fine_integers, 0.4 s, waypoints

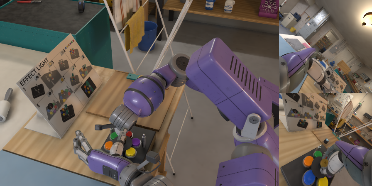R 528 27 138, -1 1 -100, 37 -93 -1, 25, tips 14 26 124, 24 65 125, 6 66 125, -10 43 55. L 482 253 404, 47 -88 -8, -88 -47 -3, 96, tips 15 12 123, 21 -106 124, 4 -106 125, -13 -107 122. Base. Camera 210 722 986, 26 -72 -64, -94 -33 -1
52779,2696,13758,-30803,-5853,67,2464,1430,2623,12422,2391,6544,12527,613,6631,12507,-997,4320,5528,48189,25271,40422,16264,-10125,15309,9600,1503,1197,12309,2111,-10564,12424,396,-10617,12530,-1255,-10691,12154,0,0,0

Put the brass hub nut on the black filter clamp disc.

52851,2643,13662,-27209,-15564,93,3230,1454,2343,12424,2386,6915,12532,611,7043,12509,-995,4324,5520,48175,25257,40417,16254,-10131,15316,9600,1501,1196,12309,2112,-10563,12425,395,-10617,12530,-1257,-10691,12154,-5,8,1
